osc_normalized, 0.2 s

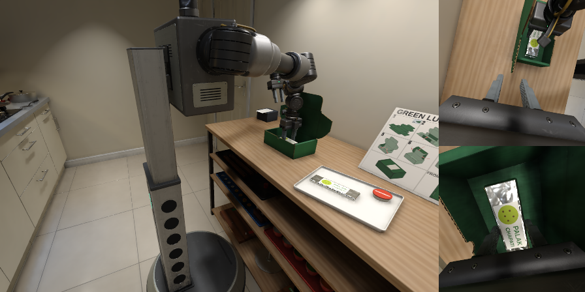R 576 4 50, -1 1 -100, 100 0 -1, 55. L 656 200 220, 0 -37 -93, -100 0 0, 36. Base. Camera -210 -781 499, 39 82 -42, 90 -43 -1

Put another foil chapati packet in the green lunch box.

[-0.001, 0.000, -0.062, 0.000, 0.000, 0.000, 0.02, 0.000, 0.000, 0.000, 0.000, 0.000, 0.000, 0.35, 0.000, 0.000, 0.000]
